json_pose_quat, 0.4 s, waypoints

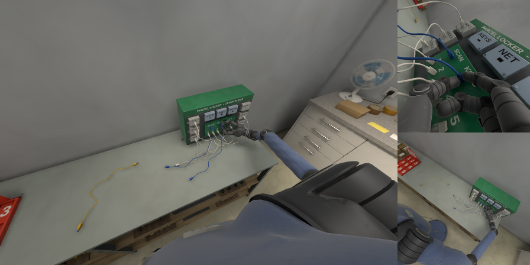R 768 -536 168, 69 72 12, 31 -43 85, 0, tips 0 -19 173, 15 6 173, -15 -25 119. Base. Head -24 47. Camera 127 -42 927, 62 -27 -73, -40 -92 0
{"arm": {"position": [0.768, -0.536, 0.168], "rotation": [0.081, 0.404, 0.527, 0.743], "gripper": 0.000, "thumb": [0.000, -0.019, 0.173], "index": [0.015, 0.006, 0.173], "middle": [-0.015, -0.025, 0.119]}, "base": [0.000, 0.000, 0.000], "head": [-0.412, 0.819]}

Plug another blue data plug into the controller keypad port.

{"arm": {"position": [0.769, -0.536, 0.169], "rotation": [0.082, 0.404, 0.527, 0.743], "gripper": 0.008, "thumb": [0.000, -0.032, 0.171], "index": [0.015, 0.021, 0.180]}, "base": [0.000, 0.000, -0.001]}
